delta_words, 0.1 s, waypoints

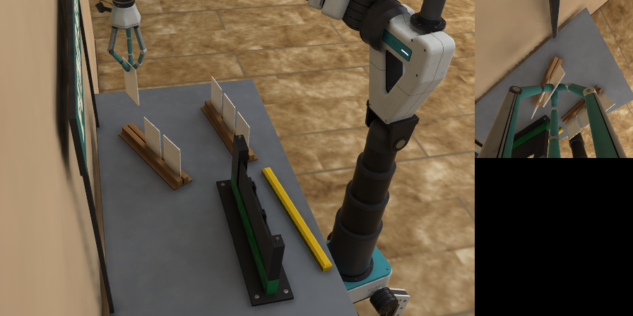R -270 888 1343, 0 100 -1, 82 0 58, 0, tips 0 -7 199, 4 4 199, -4 4 199. Base. Camera 1174, 4 68 74, 100 -5 0

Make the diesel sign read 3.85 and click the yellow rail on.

R right 46 up 74 near 58 cw 1 open 18t500518493i481487490m518488491 B500499500
